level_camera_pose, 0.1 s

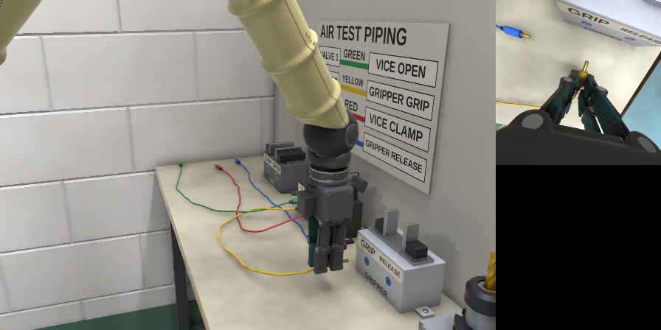R 130 409 701, 0 100 0, 28 0 -96, 12. Base. Camera 479, 0 32 95, 100 1 0
R533602425500600500528500404012 B500500500

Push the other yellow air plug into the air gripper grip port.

R533603426500600500528500404000
